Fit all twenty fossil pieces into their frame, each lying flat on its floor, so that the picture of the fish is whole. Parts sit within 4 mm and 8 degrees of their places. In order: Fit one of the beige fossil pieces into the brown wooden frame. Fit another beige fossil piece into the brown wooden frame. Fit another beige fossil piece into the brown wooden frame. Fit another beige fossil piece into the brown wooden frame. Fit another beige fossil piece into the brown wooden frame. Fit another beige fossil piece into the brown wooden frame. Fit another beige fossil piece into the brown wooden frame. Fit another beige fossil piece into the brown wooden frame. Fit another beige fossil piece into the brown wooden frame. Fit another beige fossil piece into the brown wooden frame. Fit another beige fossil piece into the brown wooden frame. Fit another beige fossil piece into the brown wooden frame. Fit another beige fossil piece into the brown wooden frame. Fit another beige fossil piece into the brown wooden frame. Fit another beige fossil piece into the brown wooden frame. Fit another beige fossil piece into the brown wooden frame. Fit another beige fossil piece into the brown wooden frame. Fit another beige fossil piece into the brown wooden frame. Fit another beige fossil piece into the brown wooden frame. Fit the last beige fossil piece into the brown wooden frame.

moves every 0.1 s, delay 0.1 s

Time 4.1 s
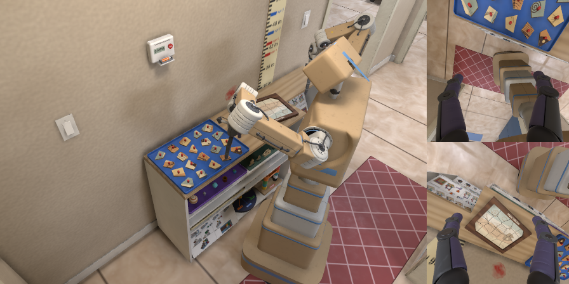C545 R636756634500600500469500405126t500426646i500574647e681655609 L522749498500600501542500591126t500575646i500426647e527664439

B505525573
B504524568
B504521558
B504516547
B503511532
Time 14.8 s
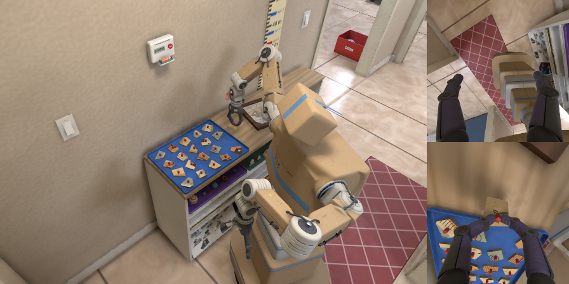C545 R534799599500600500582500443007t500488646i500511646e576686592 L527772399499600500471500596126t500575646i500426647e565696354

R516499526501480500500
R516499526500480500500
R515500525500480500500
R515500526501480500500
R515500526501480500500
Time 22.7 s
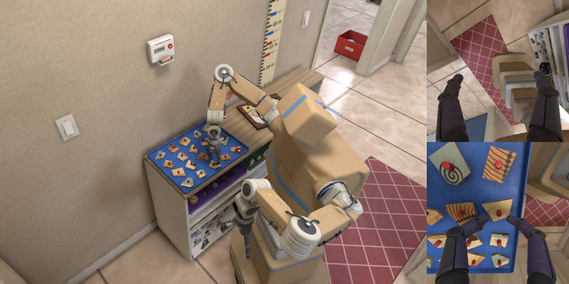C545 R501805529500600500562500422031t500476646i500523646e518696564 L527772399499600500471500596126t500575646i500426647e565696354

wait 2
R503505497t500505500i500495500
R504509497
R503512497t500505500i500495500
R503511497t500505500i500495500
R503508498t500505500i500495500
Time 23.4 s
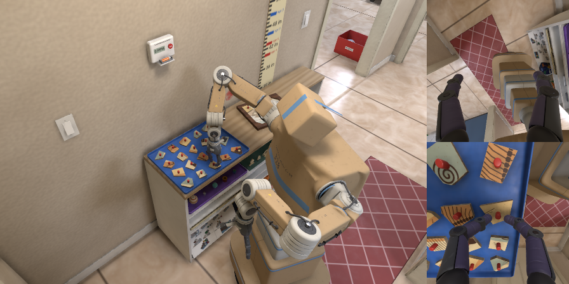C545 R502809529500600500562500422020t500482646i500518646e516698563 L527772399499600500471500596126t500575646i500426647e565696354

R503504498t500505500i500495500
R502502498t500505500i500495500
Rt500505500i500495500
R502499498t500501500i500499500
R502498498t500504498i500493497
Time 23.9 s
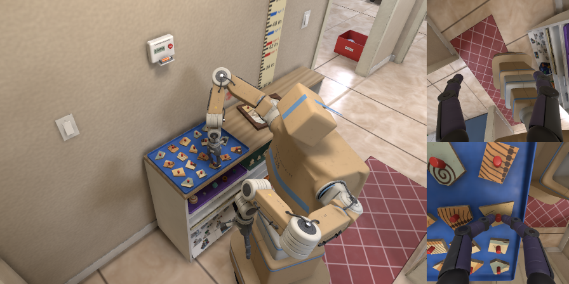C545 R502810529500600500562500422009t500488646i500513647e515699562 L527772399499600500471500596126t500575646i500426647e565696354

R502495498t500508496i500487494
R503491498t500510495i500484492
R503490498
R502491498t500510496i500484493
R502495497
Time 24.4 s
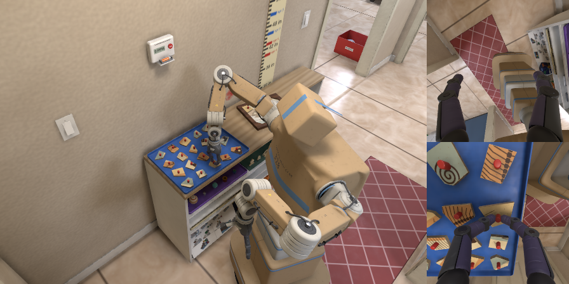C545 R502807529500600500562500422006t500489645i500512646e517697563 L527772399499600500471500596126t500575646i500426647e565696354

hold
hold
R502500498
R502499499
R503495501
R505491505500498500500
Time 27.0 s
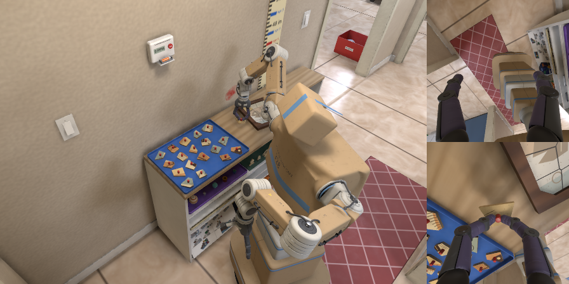C545 R545799611500600499599500487006t500489646i500512646e582684590 L527772399499600500471500596126t500575646i500426647e565696354

R529500551501485500500
R530499552501485499500
R529500551501486500500
R528500551501486500500
R527501547501487500500
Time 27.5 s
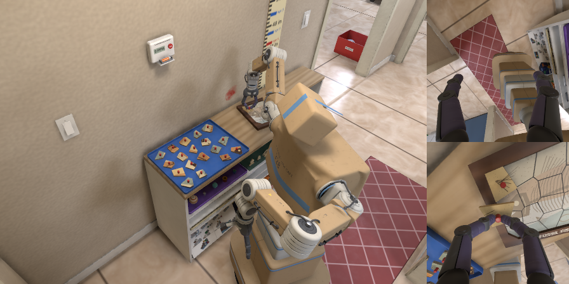C545 R560799639500600499599500512006t500489646i500512646e581689593 L527772399499600500471500596126t500575646i500426647e565696354

R524502539501489500500
R516503524501492500500t500511495i500485494
R509503512
R505503503
R503503499501500500500
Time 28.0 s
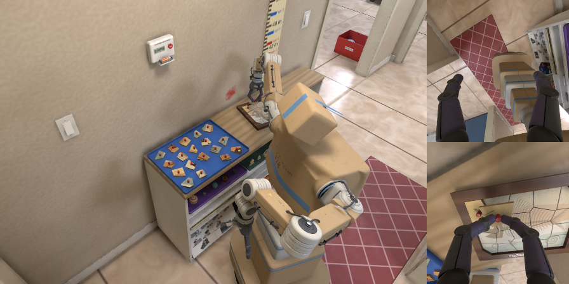C545 R569800656500600499596500529006t500489645i500512646e578700599 L527772399499600500471500596126t500575646i500426647e565696354

hold
hold
hold
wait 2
R502506498
R502512498
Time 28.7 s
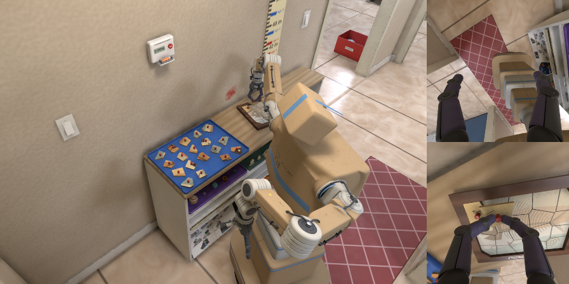C545 R569800657500600500596500529006t500489645i500512646e578700599 L527772399499600500471500596126t500575646i500426647e565696354

R502513497500499500500
R502510497
R502508497
R502506497
R502505496
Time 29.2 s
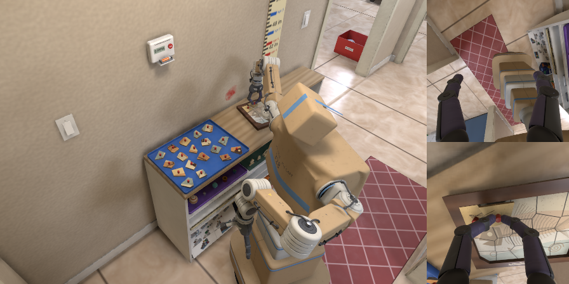C545 R569806657500600500595500530006t500489645i500512646e578705600 L527772399499600500471500596126t500575646i500426647e565696354

R501504496
R500503496
R500502497
R501502497500501500500
R502502496
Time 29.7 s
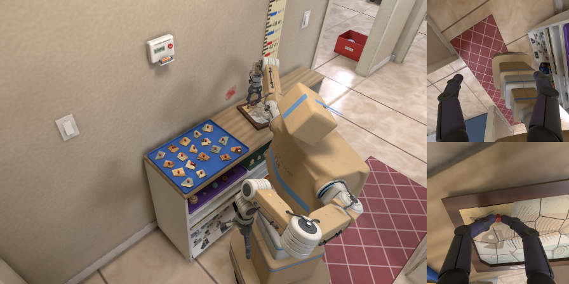C545 R568808657500600500595500530006t500489645i500512646e577706601 L527772399499600500471500596126t500575646i500426647e565696354

R502502496
hold
hold
R503500497
hold
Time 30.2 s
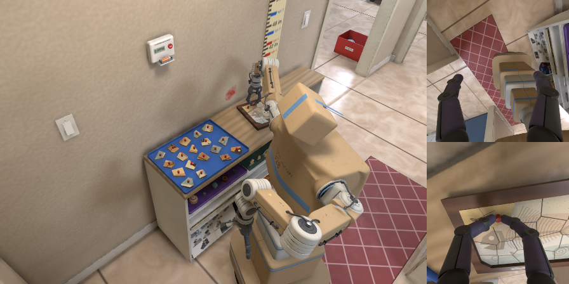C545 R568808657500600500595500530006t500489645i500512646e577707601 L527772399499600500471500596126t500575646i500426647e565696354

Rt500508497i500488496
Rt500503499i500496499
Rt500499500i500501500
R503499496t500497500i500503500
R503497496t500495500i500505500
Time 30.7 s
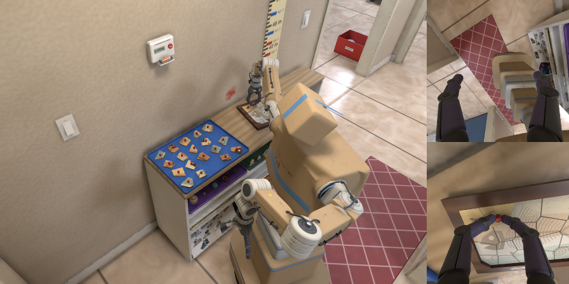C545 R568808657500600500595500530008t500488646i500513647e577707601 L527772399499600500471500596126t500575646i500426647e565696354

R503491496t500489500i500511500
R502486495500501500500i500509500
R496485489500504500500i500505500
R489488482500507500500
R478494472500512500500
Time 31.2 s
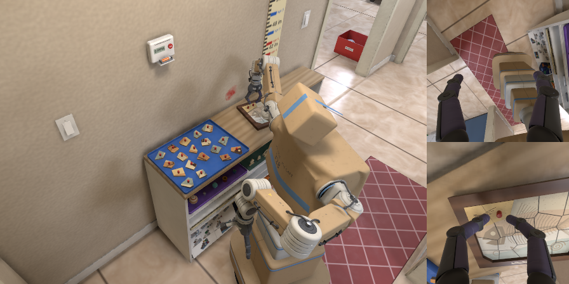C545 R566803656500600500596500528030t500476646i500523647e577702599 L527772399499600500471500596126t500575646i500426647e565696354

R470498465500516500500e486500500
R466500460500518500500
R464500458500519500500
R464500457499519500500
R464500458499518500500
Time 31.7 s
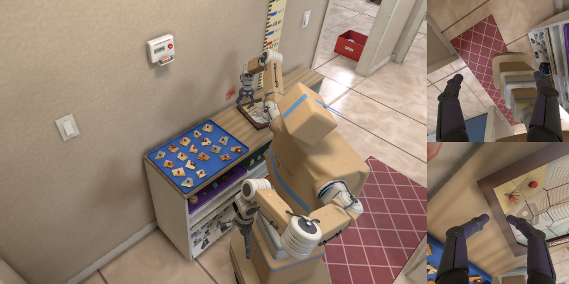C545 R550802639500600501600500500030t500476646i500523647e578693596 L527772399499600500471500596126t500575646i500426647e565696354

R463500458499519500500
R463500458500519500500
R464500459500519501500
R464501458500519501500
R464500458500519500500
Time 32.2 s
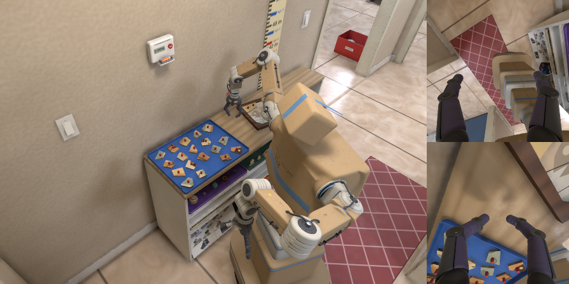C545 R530802618500600501594500467030t500476646i500523647e574694596 L527772399499600500471500596126t500575646i500426647e565696354

R464500457500519500500
R464500458500519500500e462538507
R465500459500518500500
R467500462500517500500e457542501
R471500465500516501500e459543498
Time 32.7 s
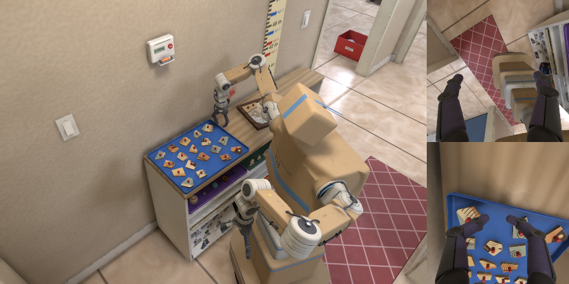C545 R510802598500600501578500438030t500476646i500523647e562705599 L527772399499600500471500596126t500575646i500426647e565696354

R479500471500513500500e464542496
R489499479500510499500e473531496
R497499487500508499500e480517495
R496498488500507501500e483501493
R496499487500506502500e482485489
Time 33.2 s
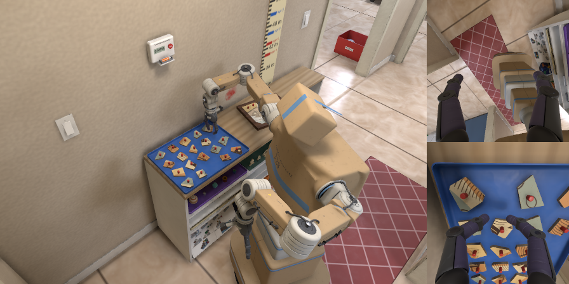C545 R498802585503600501563499422030t500476646i500523647e548716597 L527772399499600500471500596126t500575646i500426647e565696354

R496499485499505501500e478478485
R494498485499505501500e477477483
R486499479499509501500
R475499469500514501500
R468501460499517500500
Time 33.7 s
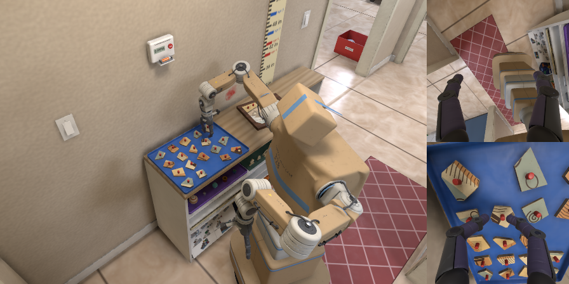C545 R491802578500600501553500415030t500476646i500523647e540708592 L527772399499600500471500596126t500575646i500426647e565696354

R467502458499518500500
R474504466499515500500
R483505475499510501500
R492505486499506501500
R499503494
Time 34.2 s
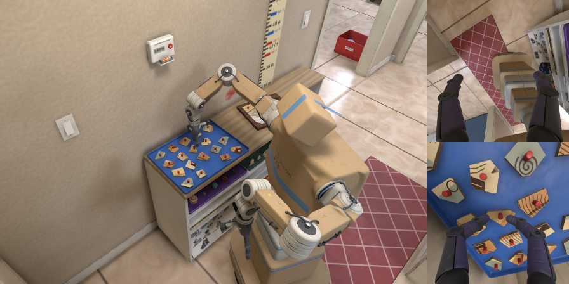C545 R475804561501600501529500404030t500476646i500523647e523703575 L527772399499600500471500596126t500575646i500426647e565696354

R502502498
hold
hold
hold
hold
R505505498t500504500i500495500
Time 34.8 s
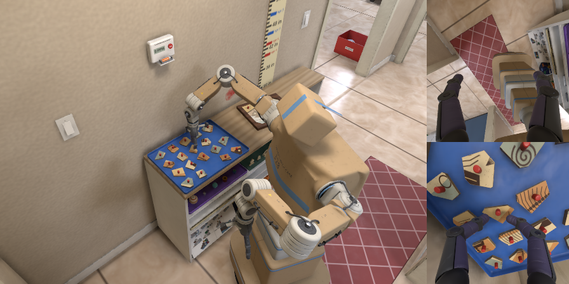C545 R474805560500600500527500404030t500476646i500523647e522704574 L527772399499600500471500596126t500575646i500426647e565696354

R505510498
R505512499t500504500i500495500
R504511499t500504500i500495500
R504508499t500504500i500495500
R504504499t500504500i500495500
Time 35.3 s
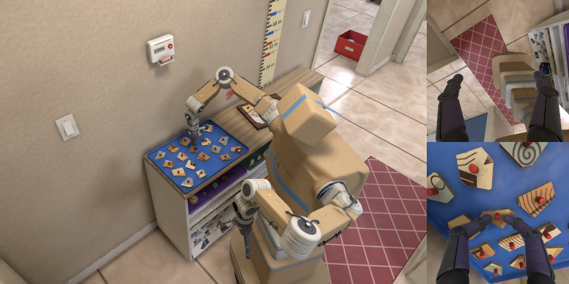C545 R474810560500600500527500404018t500482646i500517647e521706574 L527772399499600500471500596126t500575646i500426647e565696354

Rt500504500i500495500
Rt500504500i500495500
Rt500504500i500495500
R503498499t500501500i500497499
R504495499t500505498i500491496
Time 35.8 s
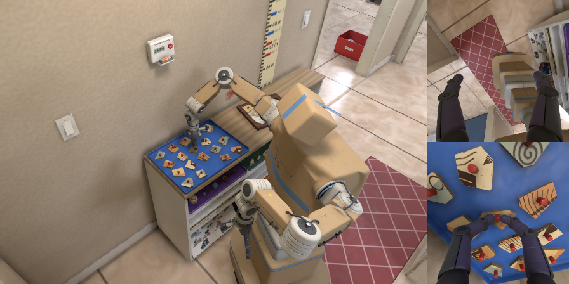C545 R474810560500600500527500404009t500486646i500512648e520706574 L527772399499600500471500596126t500575646i500426647e565696354

R504491499t500509496i500485493
R504490498t500511495i500484492
R504491498t500511495
Ri500484493
R504498499
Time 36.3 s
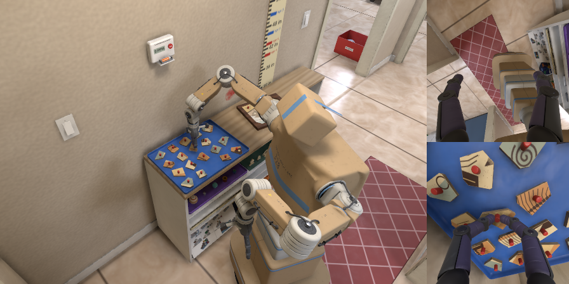C545 R474806560500600500527500404006t500487646i500510646e522704575 L527772399499600500471500596126t500575646i500426647e565696354

hold
hold
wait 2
R503492498
R503484498
R504481498
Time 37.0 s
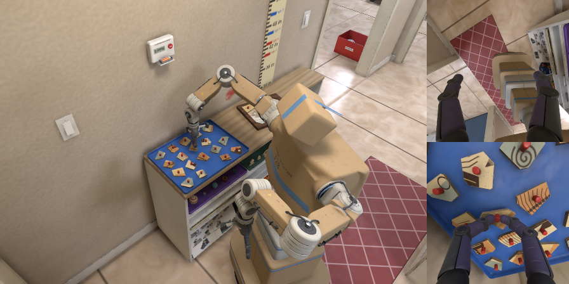C545 R475805560500600500527500404006t500487645i500510646e522703575 L527772399499600500471500596126t500575646i500426647e565696354

R504484499
R504491499
hold
hold
hold
hold
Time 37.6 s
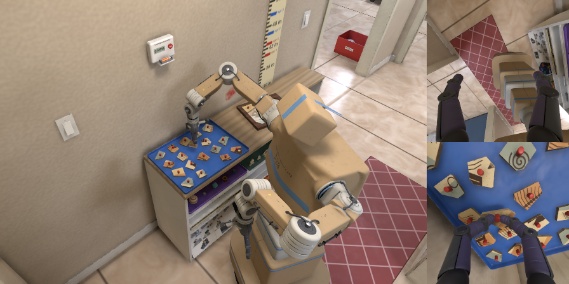C545 R475798560500600500527500404006t500487645i500510646e524700575 L527772399499600500471500596126t500575646i500426647e565696354

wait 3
B496499500
B485494500
B471488500
B459483500
R506499500 B451480500
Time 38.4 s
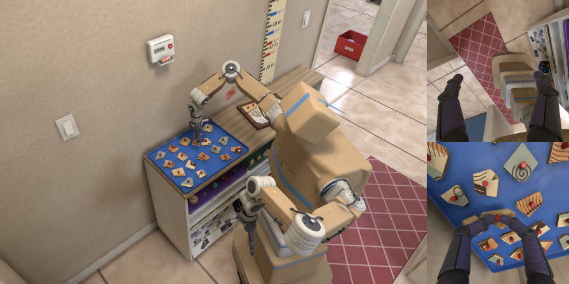C545 R481798565500600500527500404006t500487645i500510646e529700579 L533772404499600500471500596126t500575646i500426647e570696358

B451480500
R503500497 B457483500
B469487500
B485493499
hold
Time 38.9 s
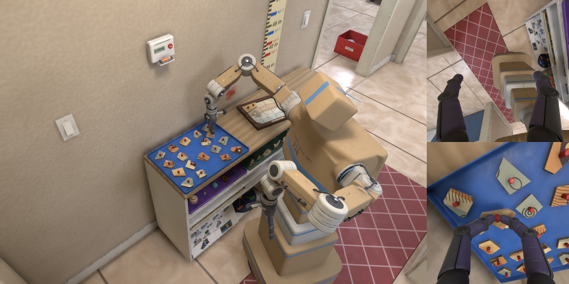C545 R499798580500600500527500404006t500487645i500510646e547700594 L551772419499600500471500596126t500575646i500426647e588696373

hold
hold
hold
R505500500
hold
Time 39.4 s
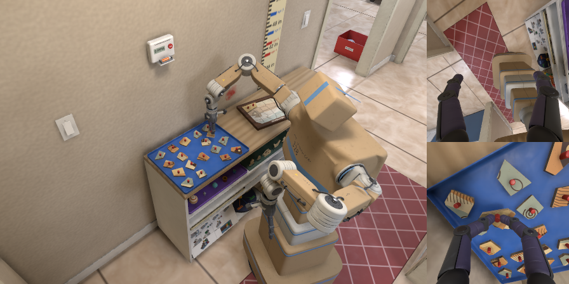C545 R499798580500600500527500404006t500487645i500510646e548700595 L551772419499600500471500596126t500575646i500426647e589696374

hold
hold
hold
hold
R507500502500500500500
R512500506500499500500 L503501499
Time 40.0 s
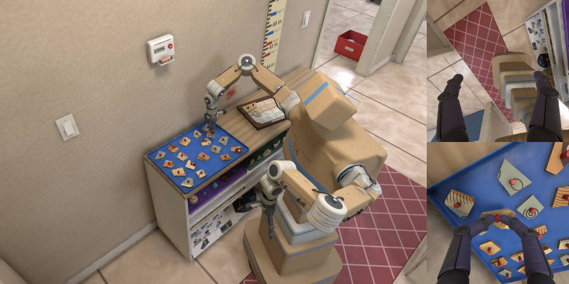C545 R499798580500600500527500404006t500487645i500510646e548700595 L551772419499600500471500596126t500575646i500426647e589696374

R523501516500496500500
R533501525500494500500
R542500533500494499500
R546499535500493499500
R543499531501494499500
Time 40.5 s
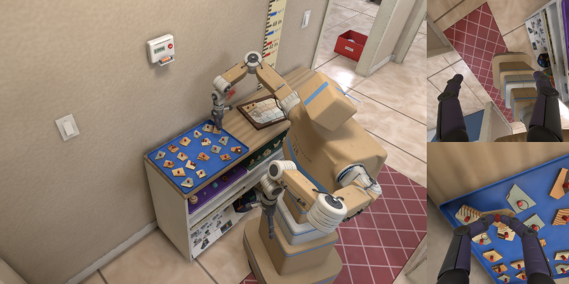C545 R510799590499600500534500406006t500487645i500510646e559703607 L551772419499600500471500596126t500575646i500426647e589696374

R536500525501495499500e521515515
R531499522501495499500e517501508
R530498524501494500500e517485503
R536499528501494500500e520478501
R540500532501493499500
